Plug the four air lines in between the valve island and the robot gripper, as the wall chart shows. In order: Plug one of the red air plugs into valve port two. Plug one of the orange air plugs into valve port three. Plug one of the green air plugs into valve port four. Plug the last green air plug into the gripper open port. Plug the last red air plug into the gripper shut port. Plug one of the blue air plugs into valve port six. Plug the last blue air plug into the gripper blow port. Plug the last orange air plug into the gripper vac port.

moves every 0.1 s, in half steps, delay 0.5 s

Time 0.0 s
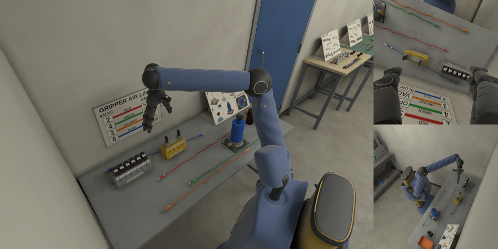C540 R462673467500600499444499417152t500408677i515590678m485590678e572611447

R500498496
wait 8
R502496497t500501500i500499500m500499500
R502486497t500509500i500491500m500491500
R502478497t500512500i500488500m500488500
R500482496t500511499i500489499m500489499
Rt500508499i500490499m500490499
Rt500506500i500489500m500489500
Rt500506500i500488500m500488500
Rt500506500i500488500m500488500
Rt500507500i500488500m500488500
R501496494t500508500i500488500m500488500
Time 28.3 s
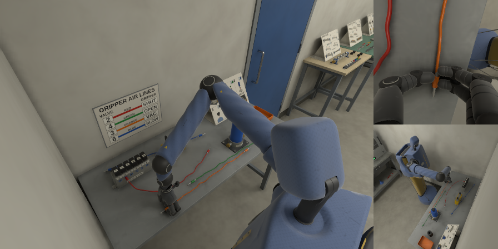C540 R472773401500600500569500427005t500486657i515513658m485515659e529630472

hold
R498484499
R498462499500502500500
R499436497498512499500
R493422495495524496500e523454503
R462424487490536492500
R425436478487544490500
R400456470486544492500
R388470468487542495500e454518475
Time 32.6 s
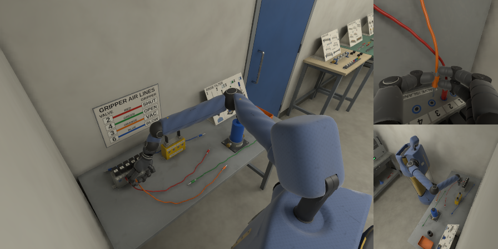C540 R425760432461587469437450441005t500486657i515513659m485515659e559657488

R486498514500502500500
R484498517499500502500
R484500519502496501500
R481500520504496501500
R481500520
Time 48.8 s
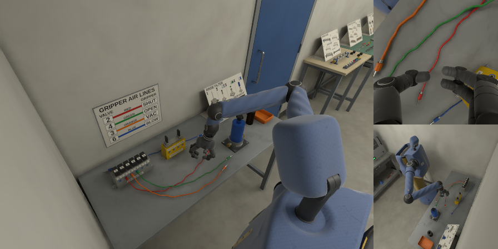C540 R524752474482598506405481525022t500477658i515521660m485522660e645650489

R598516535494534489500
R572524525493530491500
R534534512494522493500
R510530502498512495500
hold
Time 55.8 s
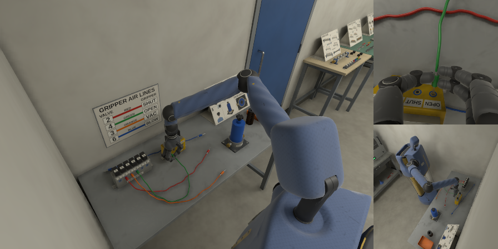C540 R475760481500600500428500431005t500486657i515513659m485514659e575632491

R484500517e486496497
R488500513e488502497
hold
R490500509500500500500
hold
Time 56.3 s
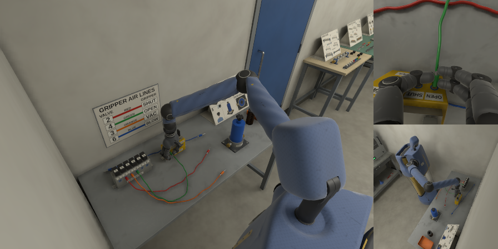C540 R472760484500600500427500431005t500486657i515513659m485514659e572633490

hold
R497498503
R501498498
R501500496
R501500498t500515492i500487493
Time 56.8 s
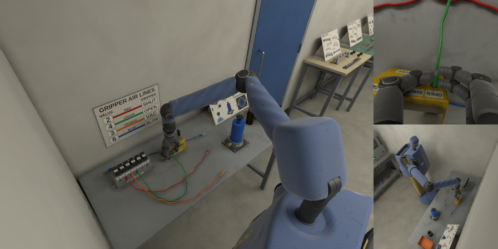C540 R472760484499600500428500431005t500486657i515513659m485514659e572632490

Rt500510494i500491495m500490495
R498500499500500500500t500500499i500500499m500499499
Rt500493502i500507501m500506501
Rt500492503i500509501m500508501
Rt500492503i500509501m500508501
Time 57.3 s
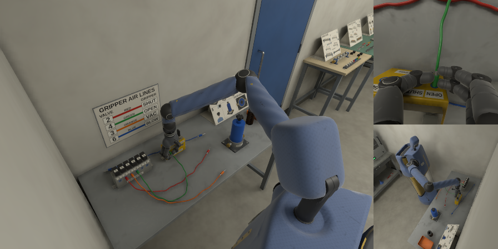C540 R472760484499600500428500431005t500486657i515513659m485514659e573632490

Rt500496501i500504500m500507501
R499496497t500499500m500506501
Ri500499500
Rt500501499
Rm500502501
Rm500501501
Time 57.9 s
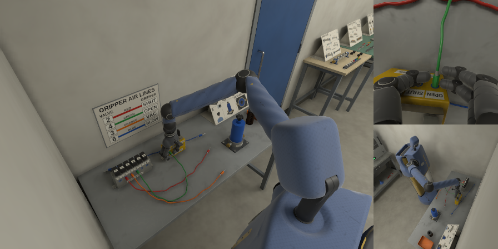C540 R472760485499600500428499431022t500477659i515522660m485520659e573632490

hold
R499494497m500500501
R500480496
R502462494500502500500m500499500
R513450484500510500500
R528446473500522500500m500498499
R558462485501536498500e555488507
R586482507499548497500e584498512
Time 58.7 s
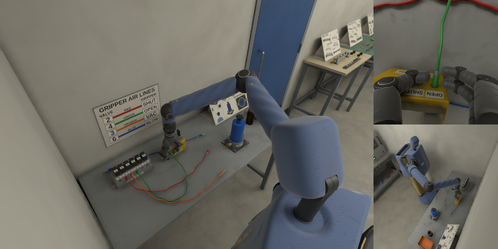C540 R472759484499600500428500431023t500477658i515522660m485524661e573632490

R606498532498554499500e604516514
R612506547498554499500e614522511
R615512553498554499500e610526506
R613510552499552497500e610526501
R612510549501552498500e607526496
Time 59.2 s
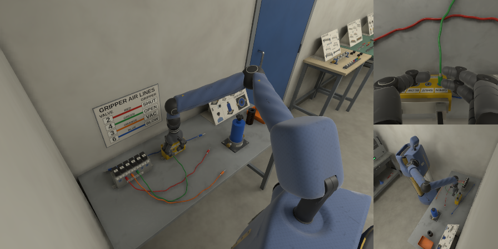C540 R484749482499600501413500451022t500477658i515522660m485522660e587627492

R612510549501554498500e607528491
R603516548501552498500e595528489
R590524543501550498500e582528488
R560534527501540498500e546526493
R528538511501528498500e518520499
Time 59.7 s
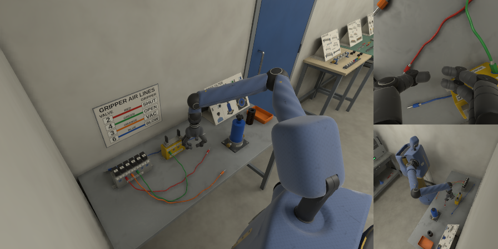C540 R515752497499600500400499500022t500477658i515522660m485522660e618633493

R504524500500516500500
R499506497
hold
hold
hold
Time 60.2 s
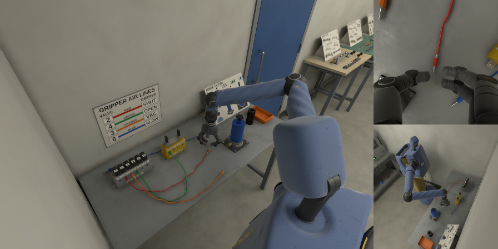C540 R535760507500600500408500540022t500477658i515522660m485522660e636640491

hold
R493510484i500499500m500499500
R489524474501498498500t500504498i500496498m500496498
R486532471t500501499i500498499m500498499
R484532474t500504498i500496498m500496498
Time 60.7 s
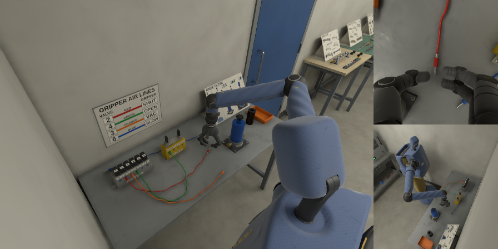C540 R535761507500600500409500542022t500477658i515522660m485522660e636640491

R490530481t500500501i500500501m500499500
R497526490t500503500i500498500m500497500
R500522496t500498502i500502502m500502502
R500518496i500502501m500502501
R500510496
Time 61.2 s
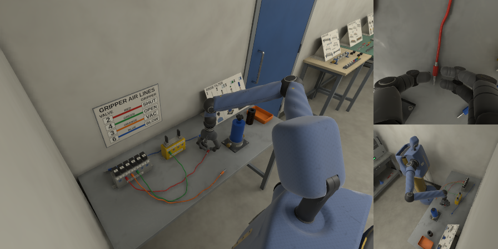C540 R532768502501600500409501542017t500480657i515519659m485519659e632643492

Rt500503501i500497501m500497501
R501506496t500504501
hold
R503506497500498500500t500503501i500496501m500496501
Rt500498501i500496501m500501501
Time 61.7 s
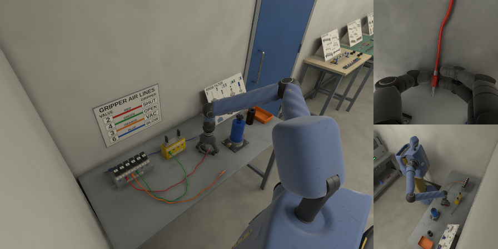C540 R531773501500600500409500542015t500480657i515518659m485518659e630645492

R503508497500500500500t500498501i500501501m500501501
Rt500505497i500496498m500495498
Rt500512494i500492496m500491496
Rt500516491i500488494m500487494
hold
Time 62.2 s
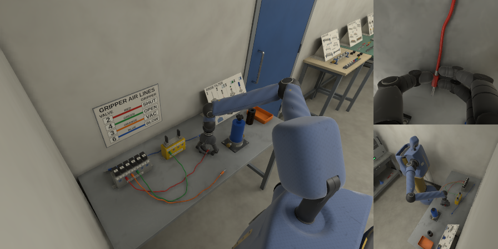C540 R531773501500600500409500541009t500483658i515514660m485515659e631645492

R504504495
Ri500488495
hold
R504502495
R504484495e498490499
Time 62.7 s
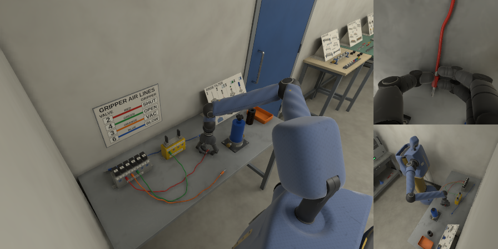C540 R531773501499600500409499541005t500486656i515513658m485514658e631646492

R504462495500498500500
R500430496503482508500
R493414491507464514500t500514492i500487493m500486493
R472428474508452518500e539484488
R443452455504446521500e519494495
R420474442504444523500e502504501
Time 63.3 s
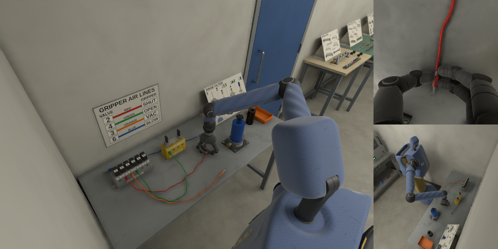C540 R531770501499600500409499541005t500486656i515513659m485514659e632644492

R410488435501444524500e490506504
R407494432497444524500e478510506
R407492430494444526500e475512507
R410494435491446527500e473516508
R413500448490446526500e459514510
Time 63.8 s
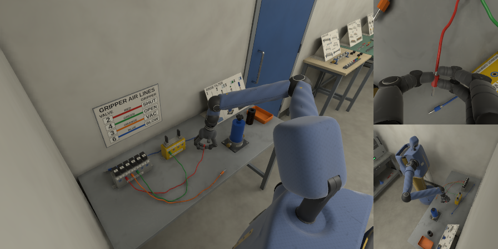C540 R520755492481598502402481498005t500486657i515513659m485514659e640640490

R430516480489452522500e458524509
R446528515491462518500e460524508
R464528531493472512500e469524507
R475518529494484509500e473514504
R488510514e484510502
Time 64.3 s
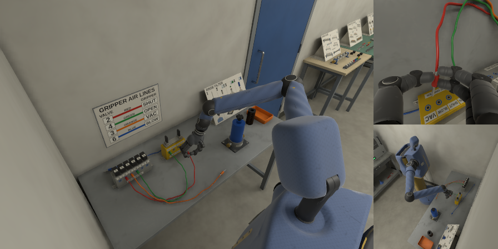C540 R495754476464592482422460452005t500486657i515513659m485514659e629642492

Re497508501
R499498497502500501500
hold
hold
R501498498
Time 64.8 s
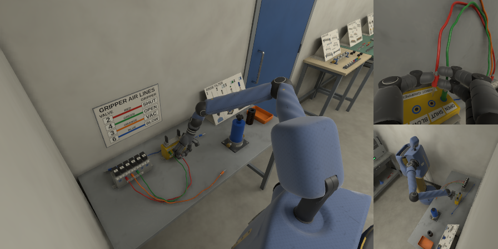C540 R485760481461587468438450439005t500486657i515513659m485514659e621645494

hold
hold
R503496497
hold
hold
hold
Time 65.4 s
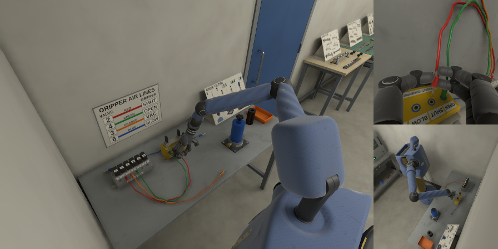C540 R485760481461587469439450439005t500486657i515513659m485514659e621646494

R494498504498502499500
R490498513496504499500
R487498516499504497500
R486498514499504497500
R487496512
R486496514500502500500
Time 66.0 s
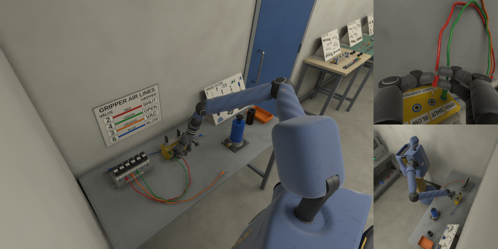C540 R485760481461587469438450439005t500486657i515513659m485514659e621646494

R483494521
R479496526
R476496527502498501500t500516490e477492504
R474494533503498503500
R473490541503498503500t500516490i500485491m500485493
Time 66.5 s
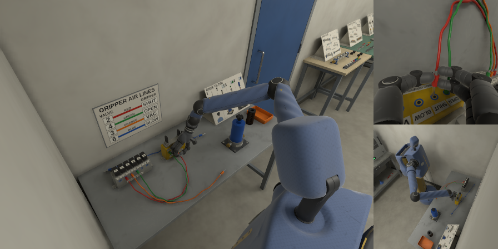C540 R483760485462587468435450442005t500486657i515513659m485514659e618646494

R476488544503498503500
R486494518
hold
hold
R503498497
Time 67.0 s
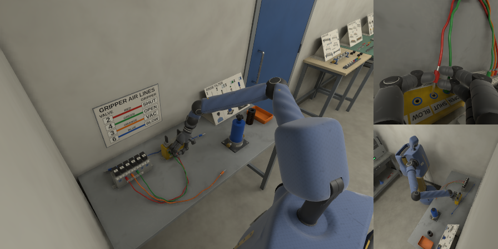C540 R479760489461587469437450440004t500487658i515516662m485512659e614646494

R512498486
R522500472
R531500465
R540498471504510495500
R547498485506522490500e541496495
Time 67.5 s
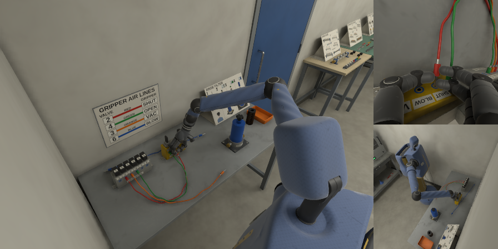C540 R478760490461587469438450439004t500487658i515516662m485511659e613645495

R556502501509536482500e535490495
R561504514512546475500e523490496
R562504518511550472500e507484499
R563506521509552471500
R564506524506552468500
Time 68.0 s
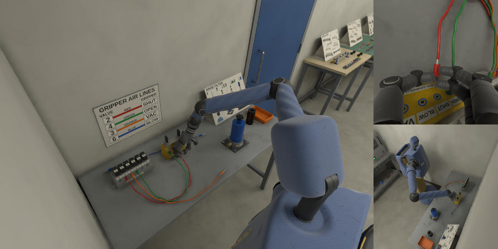C540 R487761485462589475432454443004t500486659i515515662m485510659e623646494

R565508522505550467500
R561508520502550468500e462488504
R555512520499548470500
R539518516498534478500
R527528509499520487500
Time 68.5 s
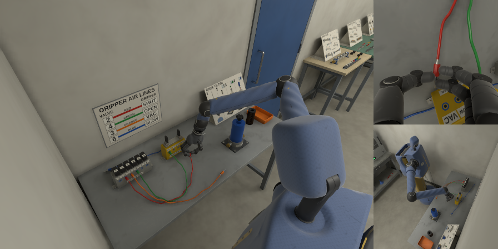C540 R505763491478598497405478479004t500486659i515515662m485510659e626642493

R514532502
R505530498
R501516496501500498500
Rt500513492i500488495m500491495
Rt500504497i500496499m500497498
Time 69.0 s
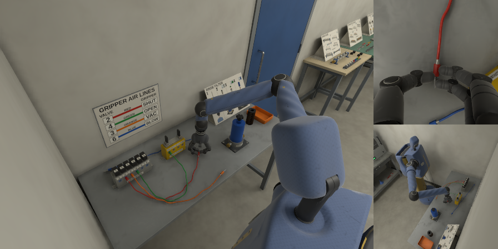C540 R518769496498600500401499515004t500486659i515515662m485510659e620642494

Rt500499500i500501501m500501500
R501504496t500498500i500503501m500502500
Rt500497501i500504501m500504500
Rt500496501i500504501m500505500
Rt500487501i500512500m500514500
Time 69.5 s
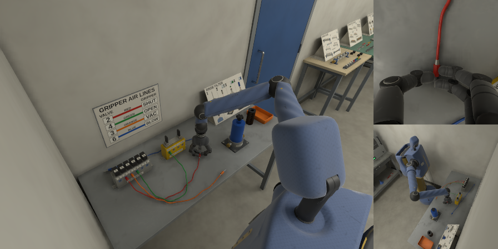C540 R519772496500600500401500516004t500486658i515514660m485510659e618643494

R499498497t500485501i500514500m500512501
Rt500486501i500514500m500509501
Rt500491501i500509500
Rt500491500i500501500
Rt500498500i500496500
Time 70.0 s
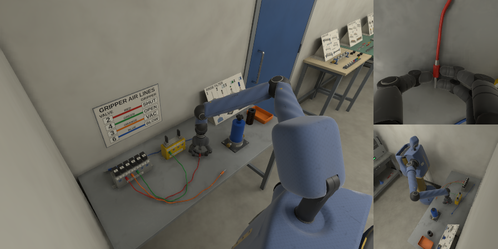C540 R519773496500600500401500515016t500480659i515520660m485518659e618644494

Rt500502500
Ri500496500
Rt500503500
Rt500503500i500500501
Rt500508497i500495498m500495498
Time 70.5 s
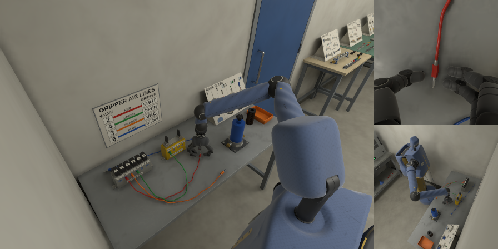C540 R519773496500600500401500515042t500464658i515531660m485526660e618644494

Rt500513495i500491496m500490496
R501496498t500512495i500490496
R499482497t500497503i500504502m500505502
R499466497t500496505i500502504m500503504e501484498
R500456500t500495503i500502502m500501502
R502454501t500504499i500495499m500494499
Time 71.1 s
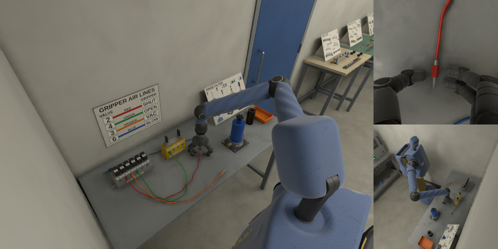C540 R519773496500600500401500515029t500473657i515525659m485524659e618644494

R501458503t500504500i500499500m500499500
R500468504t500501501i500500501
R501482503
hold
hold
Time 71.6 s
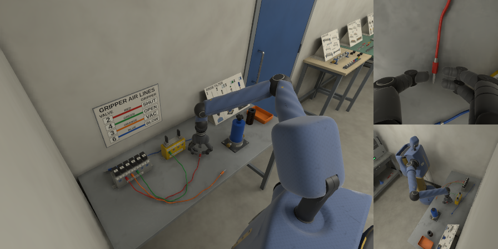C540 R519768496500600500401500515024t500475658i515522660m485522660e619640494

hold
hold
R499496497
hold
hold
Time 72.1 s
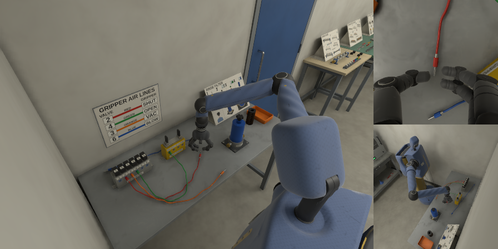C540 R519761498500600500401500515021t500477659i515521660m485521660e621638493

hold
R498510484500498500500t500501500i500499500m500499500
R497524471t500504498i500497499m500497499
R495532465500496500500t500502499i500499500m500499500
R496532468t500504498i500497499m500497499e486514503
R499530476t500499501i500500501m500501501
R499526487
R500524494
R501520496i500501500
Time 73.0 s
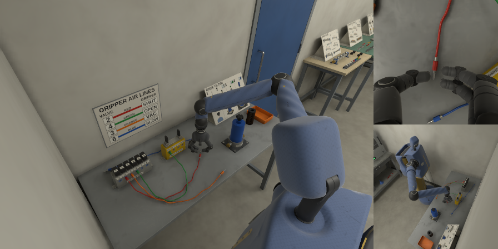C540 R518765494500600500401500514018t500479658i515520660m485519659e619641494

hold
R501506496t500504501i500496501m500496501
hold
Rt500504501i500496501m500496501
Rt500503501i500496501m500496501
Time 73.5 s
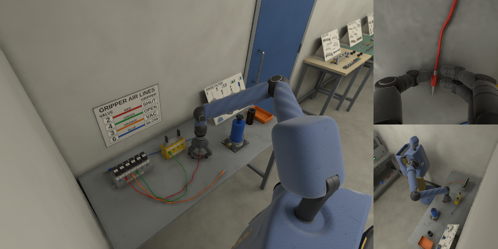C540 R518773490500600500401500513017t500479658i515519660m485519660e617643494

Rt500498500i500495500m500500501
Rm500501500
Ri500495500
Rt500499501
Ri500496501
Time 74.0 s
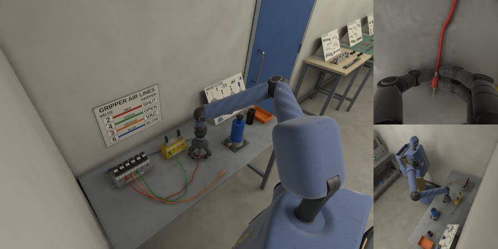C540 R517773490500600500401500513010t500483658i515515660m485516660e617643494

Rt500503500i500499500m500499500
Rt500509496i500494497m500493497
Rt500515492i500489494m500488495
R503506497t500516491i500487493m500487494
hold
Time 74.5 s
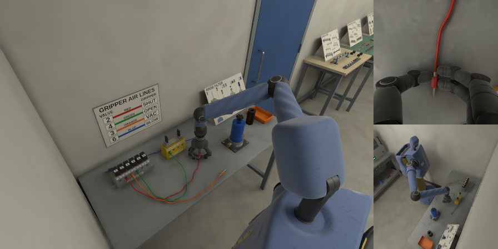C540 R517773490499600500401499513009t500481657i515511659m485515659e617644494

hold
hold
R503486497
R503464497500496500500
R501434496501484509500e540474492
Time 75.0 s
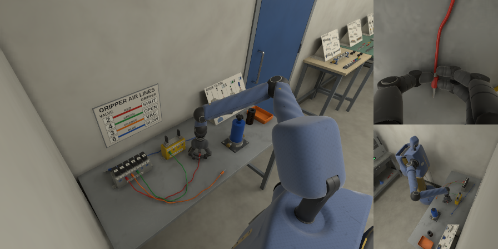C540 R517773490499600500401499513005t500485657i515510658m485514658e617644494

R499418493501472518500t500512494i500489495m500489495
R479426477501460524500t500511494m500490495
R455446462497454529500t500513493i500488494m500489495
R430468450494452530500t500515492i500486493m500487494e523506496
R416486442492452529500t500516491i500486492m500486493
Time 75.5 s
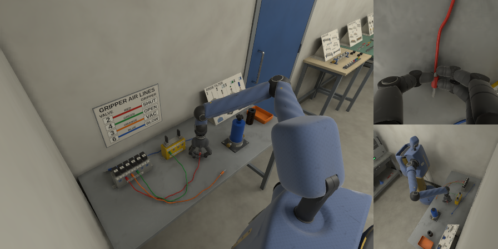C540 R518767491497600500400497508005t500485657i515510659m485514659e621641493

R412494445491452529500
R418502456486454529500i500485492
R436516487486460524500
R455528516487466521500e483528506
R469526529491478516500e483518504
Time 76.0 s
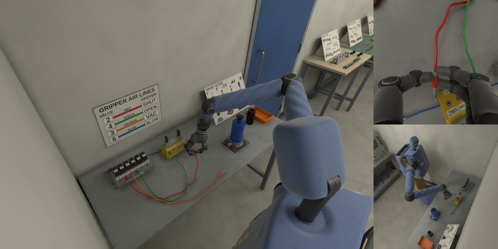C540 R503754480474596492409472468004t500485657i515510660m485514660e630640492

R476516527494488509500
R486506514499494504500
Rt500513493i500488493m500488494
R501496498t500512494i500489494m500490495
hold
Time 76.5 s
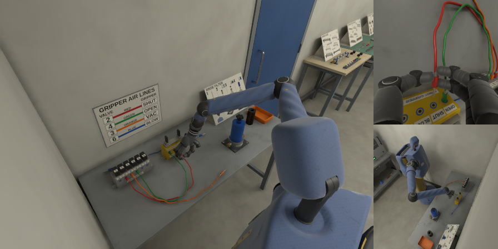C540 R488758478463588472431453445004t500485658i515510660m485514660e625645493

hold
R493496506
R487494512
R485494516498502499500
R486496514
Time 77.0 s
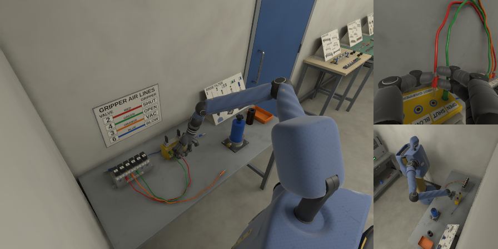C540 R486760480462587469434451443005t500485658i515510661m485514660e622646494

R487496512500502500500
R486496514500502500500
R486498514
R485498516t500513493i500488493m500488494
R484498519502498501500t500514492i500487492m500487493
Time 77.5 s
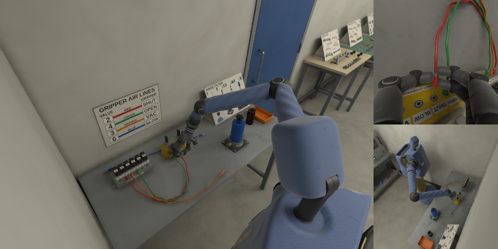C540 R483759484461587468434450444005t500485658i515510661m485514660e619646494

R486500518504492501500t500516490i500485491m500486492
R482500523505490504500t500517490m500485492
R481500525505492504500
R488500514
hold
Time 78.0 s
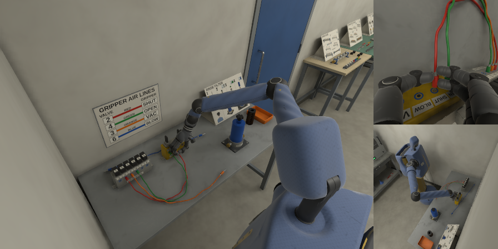C540 R480759487462587468434450444005t500485658i515510661m485514660e615646494

hold
R497500503e497494501
R501498496
R501500496
Rt500516490
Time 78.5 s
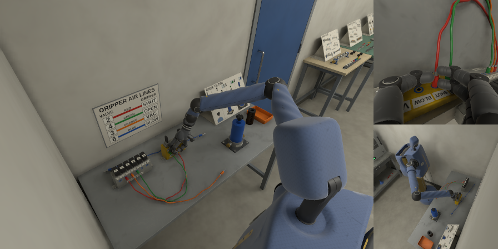C540 R479759490461587469438450439004t500486658i515511661m485514660e613646495

Rt500510494i500490494m500490495
Rt500500498i500502497m500500498
Rt500493501i500510499m500507500
Rt500492502i500510500m500508500
Rt500492502i500509500m500507500
